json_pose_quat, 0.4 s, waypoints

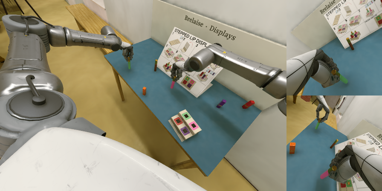R 660 98 146, 0 0 -100, 71 71 0, 10, tips 16 35 134, 26 62 136, 7 62 136, -11 56 131. L 695 477 139, 0 0 -100, -97 26 0, 10, tips 16 -37 134, 25 -63 136, 6 -62 135, -12 -57 131. Base. Camera 122 40 647, 51 28 -81, 48 -88 0
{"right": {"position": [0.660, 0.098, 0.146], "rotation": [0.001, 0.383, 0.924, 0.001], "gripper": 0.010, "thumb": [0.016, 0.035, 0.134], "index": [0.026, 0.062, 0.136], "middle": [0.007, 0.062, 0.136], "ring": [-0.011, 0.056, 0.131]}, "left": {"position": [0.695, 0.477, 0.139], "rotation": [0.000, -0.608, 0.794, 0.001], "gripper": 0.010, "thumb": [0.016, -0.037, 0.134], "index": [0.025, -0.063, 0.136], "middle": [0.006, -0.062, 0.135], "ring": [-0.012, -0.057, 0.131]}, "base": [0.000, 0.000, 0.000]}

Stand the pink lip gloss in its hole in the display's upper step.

{"right": {"position": [0.586, 0.028, 0.165], "rotation": [0.002, 0.383, 0.924, 0.002], "gripper": 0.000, "thumb": [0.018, 0.052, 0.129], "index": [0.023, 0.052, 0.132], "middle": [0.006, 0.056, 0.133]}, "left": {"position": [0.694, 0.476, 0.140], "rotation": [0.001, -0.608, 0.794, 0.002], "gripper": 0.000, "thumb": [0.018, -0.054, 0.128], "index": [0.024, -0.051, 0.131], "middle": [0.006, -0.057, 0.133]}, "base": [0.000, 0.000, 0.001]}
